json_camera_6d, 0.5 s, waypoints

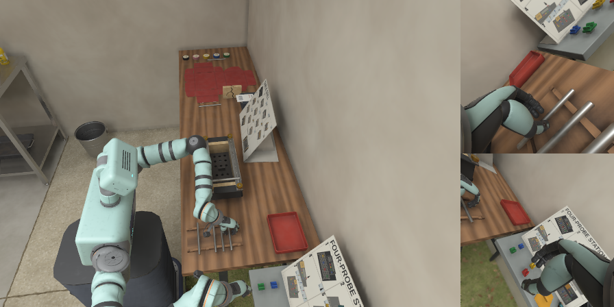R 20 454 921, 0 70 72, 91 -29 28, 33, tips 13 17 105, 20 62 105, 5 62 106. L -3 345 1254, 0 70 72, -99 9 -9, 14, tips 13 -27 104, 18 -53 105, 3 -55 105. Base. Camera 2026, 0 -70 -72
{"right": {"position": [0.020, 0.454, 0.921], "rotation": [-0.405, -0.655, 0.638, 0.914, -0.289, 0.284], "gripper": 0.033, "thumb": [0.013, 0.017, 0.105], "index": [0.020, 0.062, 0.105], "middle": [0.005, 0.062, 0.106]}, "left": {"position": [-0.003, 0.345, 1.254], "rotation": [0.130, 0.712, -0.690, -0.992, 0.095, -0.089], "gripper": 0.014, "thumb": [0.013, -0.027, 0.104], "index": [0.018, -0.053, 0.105], "middle": [0.003, -0.055, 0.105]}, "base": [0.000, 0.000, 0.000]}

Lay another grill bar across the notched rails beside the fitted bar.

{"right": {"position": [0.020, 0.454, 0.921], "rotation": [-0.407, -0.649, 0.643, 0.913, -0.293, 0.282], "gripper": 0.032, "thumb": [0.012, 0.017, 0.104], "index": [0.020, 0.062, 0.105], "middle": [0.005, 0.061, 0.105]}, "left": {"position": [-0.003, 0.352, 1.261], "rotation": [0.129, 0.712, -0.690, -0.992, 0.095, -0.088], "gripper": 0.011, "thumb": [0.013, -0.028, 0.104], "index": [0.018, -0.050, 0.105], "middle": [0.003, -0.050, 0.105]}, "base": [0.000, 0.000, 0.000]}
